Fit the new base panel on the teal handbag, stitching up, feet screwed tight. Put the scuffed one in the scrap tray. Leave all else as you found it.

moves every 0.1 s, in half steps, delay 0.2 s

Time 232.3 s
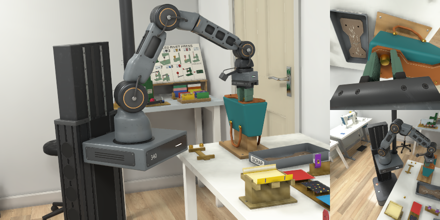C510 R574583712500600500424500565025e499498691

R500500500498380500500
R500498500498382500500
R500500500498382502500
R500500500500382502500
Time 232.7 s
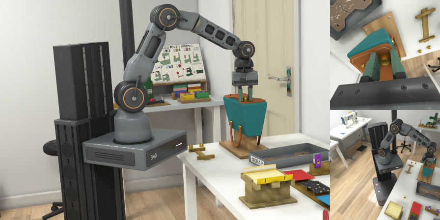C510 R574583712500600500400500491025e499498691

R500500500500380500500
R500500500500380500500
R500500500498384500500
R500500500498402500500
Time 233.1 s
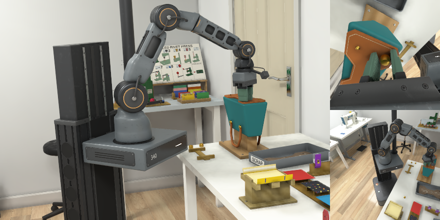C510 R574583712500600500454500411025e499498691

R500500500500424500500
R500500498500456500500
R500500498
hold
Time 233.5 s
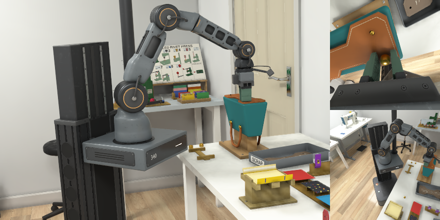C510 R574583712500600500510500400025e499498691

hold
R500498500500504500475
R500498500500506500500
R500498500500508500500
R500500500500512500500
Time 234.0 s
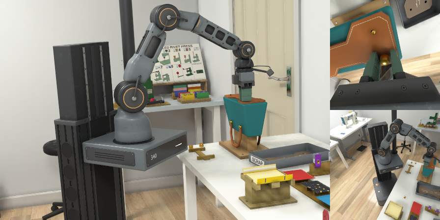C510 R574583712500600500509500400024e499498691

R500500500500534500500
R500500500500560500500
R500500500502588500500
R500500500502608500500
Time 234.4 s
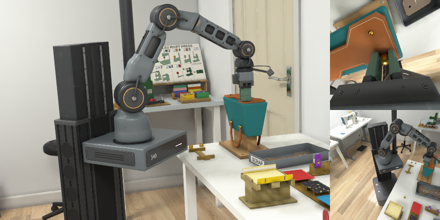C510 R574583712500600500489500401017e499498691

R500500500502616500500
R500500500502618498500
R500500500502618498500
R500500500502618498500
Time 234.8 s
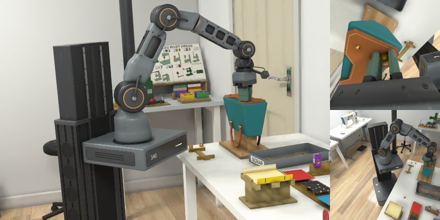C510 R574583712499600499421499439017e499498691

R500500500502618498500
R500500500502618496500
R500500500502618496500
R500500500502618496500
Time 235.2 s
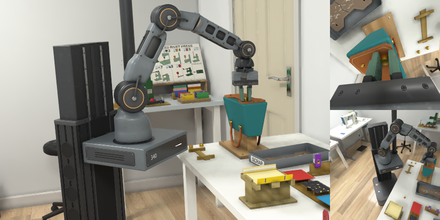C510 R574583712499600499401499512017e500498691

R500500500500618498500
R500500500500618498500
R500500500500618498500
R500500500500618498500
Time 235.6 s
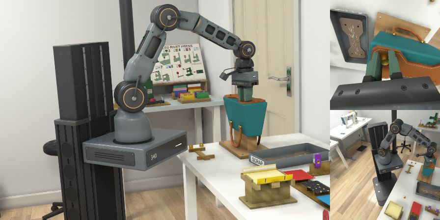C510 R574583712499600500456499590017e499498691

R500500500500618498500
R500500500500618498500
R500500500500618498500
R500500500500620498500
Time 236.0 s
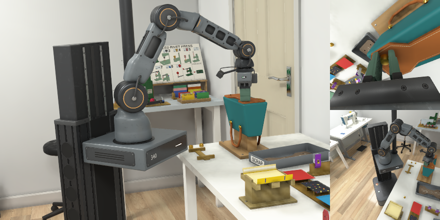C510 R574583712499600500542500591017e499498691

R500500500500618498500
R500500500502618498500
R500500500502618498500
R500500500500618498500
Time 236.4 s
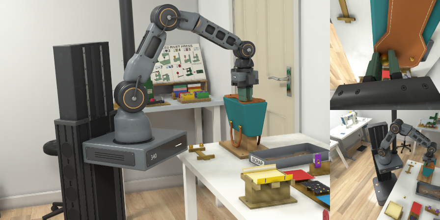C510 R574583712499600500597501525017e499498691

R500500500500618498500
R500500500500616498500
R500500500500598498500
R500500500500578496500
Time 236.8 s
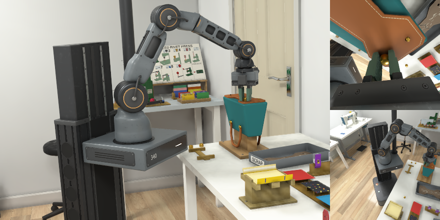C510 R574583712499600500580501441017e500498691

R500500500500548496500
R500500500500524498500
hold
hold
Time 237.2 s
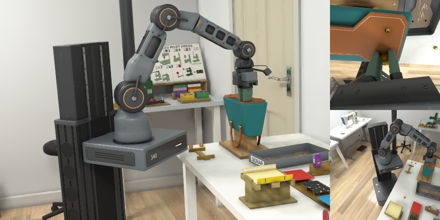C510 R574583712500600500543500410017e499498691

R500500500500498498510
R500500500498496498507
R500500500498494500500
R500500500500488500500
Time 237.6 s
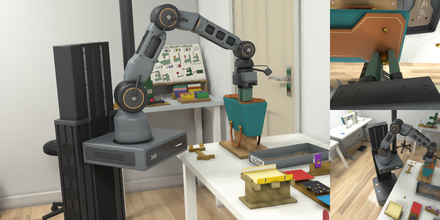C510 R574583712500600500542500409017e499498691

R500500500500468498500
R500500498498446498500
R500500498498422500500
R500500500498404502500
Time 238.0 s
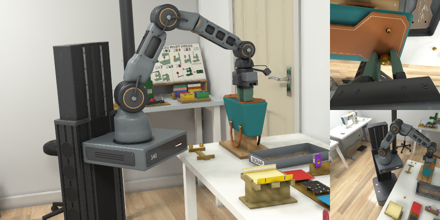C510 R574583712500600500557500418024e499498691

R500500500498398500500
R500500500500396500500
R500500500500396500500
R500500500498396500500
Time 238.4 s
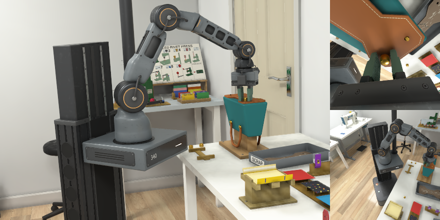C510 R574583712500600500597500475024e499498691

R498500500498396500500
R498500500498398502500
R500500498500414502500
R502500500500434500500
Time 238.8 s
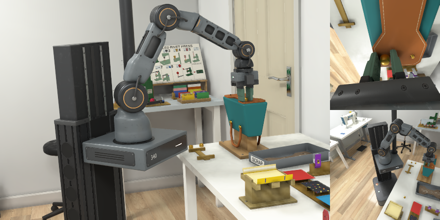C510 R574583712500600500586500551024e499498691

R500500500500462500500
hold
hold
R500498498500504500476
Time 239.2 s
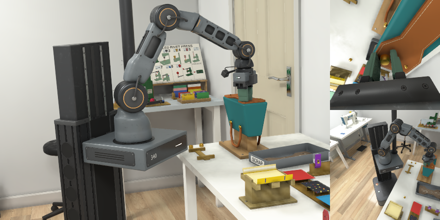C510 R574583712500600500559500581024e499498691

R500498498500506500500
R500500500500506500500
R500500500500510500500
R500500500500530500500
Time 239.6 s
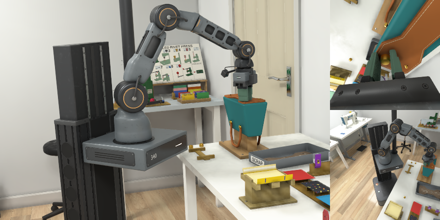C510 R574583712500600500561500579018e499498691

R500500500500550500500
R500500500500550500500
R500500500500540500500
R500500500500534500500
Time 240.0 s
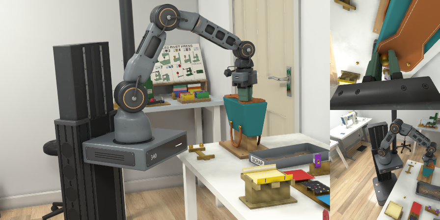C510 R574583712500600500579500562018e499498691

R500500500500534500500
R500500500500536500500
R500500500500536500500
R500500500502536500500
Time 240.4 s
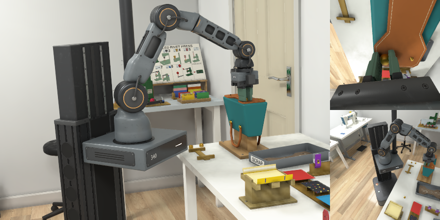C510 R574583712500600500592500539018e499498691

R500500500502534498500
R500500500500534498500
R500500500500536498500
R500500500500536498500
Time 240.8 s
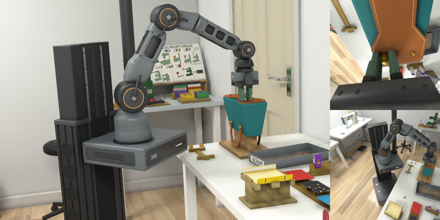C510 R574583712500600500599500515018e499498691

R500500500500496500500
hold
hold
hold
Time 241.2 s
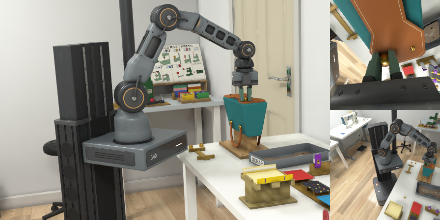C510 R574583712499600500600501505018e499498691

hold
R500500500500498500516
hold
hold
hold
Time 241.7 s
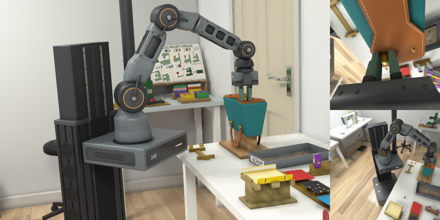C510 R574583712499600500600501507018e499498691

hold
hold
R500496500
R498476500500498500500
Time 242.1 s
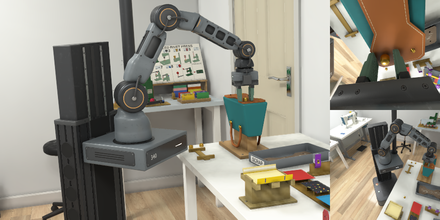C510 R574583712500600500600501507034e499498691

R494454503500492498500
R476444517500472498500
R455450533500448500500
R429474552500434502500
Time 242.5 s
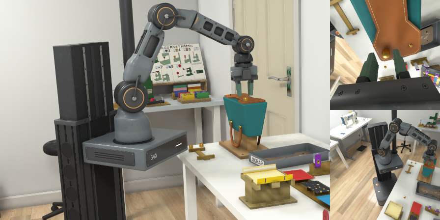C510 R572575713501600500599499517034e495496691

R408502564500426502500
R401526569500424500500
R403544569500424500500
R408560564500424502500
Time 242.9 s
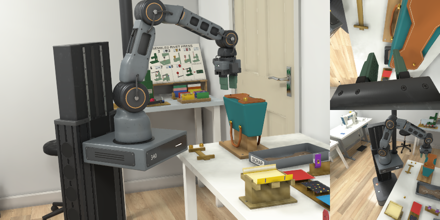C510 R554574726501600500576500565034e483492691

R412572562500424502500
R418582559500424500500
R425590554500424500500
R435600547500424502500
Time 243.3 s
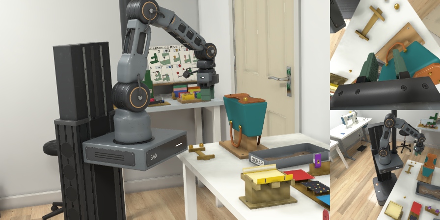C510 R535589739501600500529500596034e479492695

R442608540500424502500
R453616533500424502500
R464616526500424500500
R478602516500424500500
